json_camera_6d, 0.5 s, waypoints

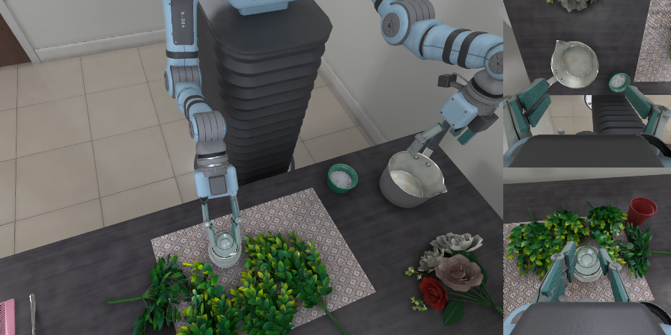R -58 145 655, 13 98 15, -97 16 -18, 39. L 410 -50 689, -6 54 84, -93 27 -25, 120. Camera 1511, 6 -54 -84
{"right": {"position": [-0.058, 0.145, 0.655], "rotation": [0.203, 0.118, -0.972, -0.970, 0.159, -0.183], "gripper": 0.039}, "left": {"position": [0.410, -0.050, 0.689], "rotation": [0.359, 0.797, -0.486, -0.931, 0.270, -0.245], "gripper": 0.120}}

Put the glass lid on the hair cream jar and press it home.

{"right": {"position": [-0.059, 0.150, 0.663], "rotation": [0.200, 0.134, -0.971, -0.971, 0.163, -0.177], "gripper": 0.029}, "left": {"position": [0.410, -0.048, 0.689], "rotation": [0.359, 0.798, -0.485, -0.931, 0.270, -0.244], "gripper": 0.120}}
